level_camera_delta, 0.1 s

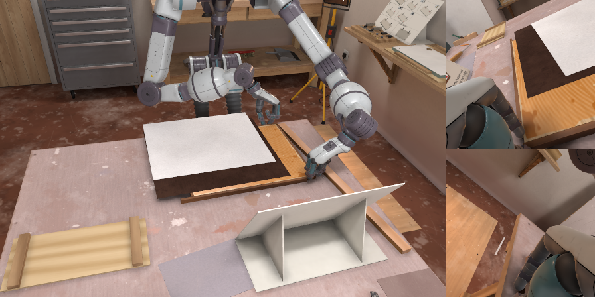R 217 897 1491, 0 98 -22, 100 1 5, 0, tips 21 42 153, 25 69 154, 9 54 93. L 360 891 1111, -5 99 11, 90 0 44, 5, tips 24 -41 154, 23 -78 156, 9 -54 93. Base. Camera 1678, 1 57 82, 100 -2 0

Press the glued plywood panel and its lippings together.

R501496485498502500510t500500500i493520503m500500500 L494501508502503501495t498493498i502511497m500500500
